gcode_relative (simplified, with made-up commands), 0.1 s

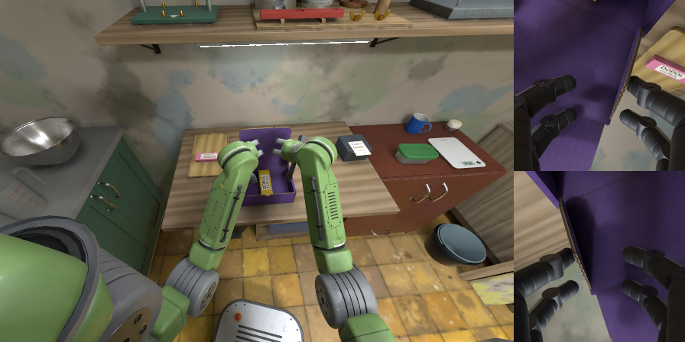R 627 13 202, 71 28 -64, -9 95 31, 42, tips 18 -29 146, 18 29 147, -18 30 147, -18 -30 147. L 585 157 201, 75 14 -64, -43 85 -31, 45, tips 19 31 147, 18 -30 147, -18 -31 146, -18 29 147. Base. Camera 108 16 693, 63 13 -77, 20 -98 0

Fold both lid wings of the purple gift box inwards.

T1 G91 G1 X2.0 Y-10.1 Z8.6 A0.0 B0.0 C0.0 S40.0
T2 G91 G1 X-3.9 Y12.8 Z5.6 A-0.3 B0.2 C0.5 S41.8
